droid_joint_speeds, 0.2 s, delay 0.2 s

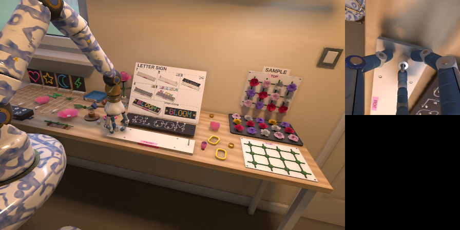R joints -8 38 -16 113 19 32 -18, 481 -41 32, 0 0 -100, 100 -7 0, 36, tips 0 -27 146, 21 12 146, -23 13 146. Torso joints 517. Base. Camera -131 -561 550, 82 31 -48, 40 -91 8

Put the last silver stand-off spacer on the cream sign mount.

[-0.16, -0.33, -0.05, 0.08, -0.15, 0.06, 0.02, 0.88, 0.000, -0.031, 0.014, 0.041, 0.026, 0.020, -0.040, 0.020, 0.019, 0.000, 0.000, 0.000, 0.00]
